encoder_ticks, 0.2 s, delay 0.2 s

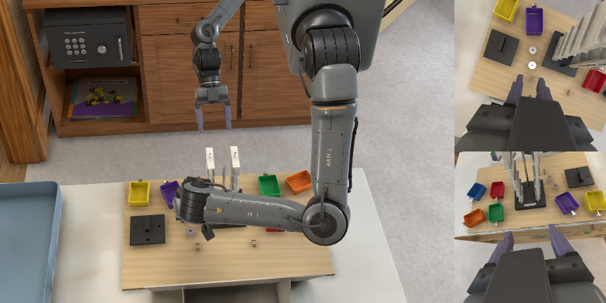R joints 1 54 -48 108 -45 -4 11, 244 -131 156, -4 71 -71, 100 6 0, 74. L joints -3 37 -18 104 -72 -34 19, 336 199 155, 8 -40 -91, -98 -18 -1, 31. Torso joints 678. Base. Camera 352 1223 1449, -8 -69 -72, -100 9 1
2064,2660,1507,3280,1531,2001,2171,74,2014,2469,1841,3234,1233,1658,2267,31,678,0,0,2048

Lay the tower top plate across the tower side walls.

2064,2661,1507,3281,1530,2002,2172,74,2311,2353,1574,2998,1193,1504,2321,36,677,0,0,2048
